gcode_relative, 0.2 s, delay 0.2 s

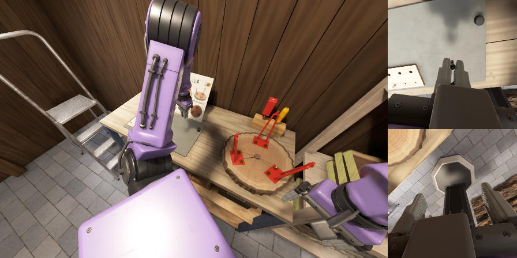R 356 -44 277, 0 0 -100, 0 -100 0, 94. L 337 560 156, 2 2 -100, 17 -99 -2, 9. Base. Head 58 49. Camera 92 66 665, 35 56 -75, 85 -53 0

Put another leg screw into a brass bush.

T2 G91 G1 X30.4 Y-43.6 Z17.3 A-0.2 B0.1 C-7.9 S4.7
